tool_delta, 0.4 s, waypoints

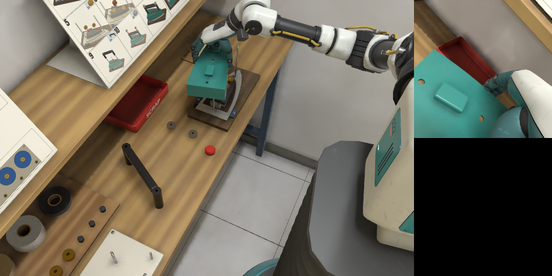R 25 810 916, -1 100 -2, -98 0 19, 87, tips 16 -4 124, 23 100 125, 7 97 125, -10 43 55, -22 42 51. Base. Camera 1035, 1 79 61, 100 -1 0

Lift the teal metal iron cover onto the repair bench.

R598543533501501465485t502536500i500478502m500486499r500499500l500500500 B500500500
